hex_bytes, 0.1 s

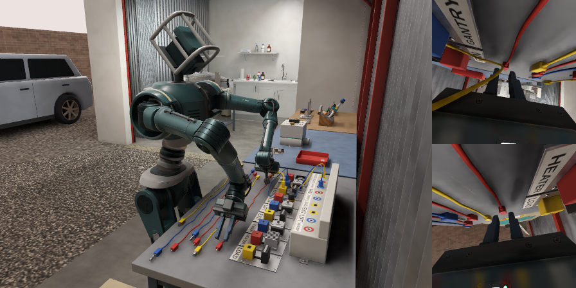R 23 569 882, -32 62 -72, 91 0 -41, 21. L 274 568 1447, 29 62 73, -93 1 37, 21. Base. Camera 603, 0 28 96, 100 -1 0

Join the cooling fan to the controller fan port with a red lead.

8137FE84B800800800CFB80E7FB84F7F48027F1CF9800800800
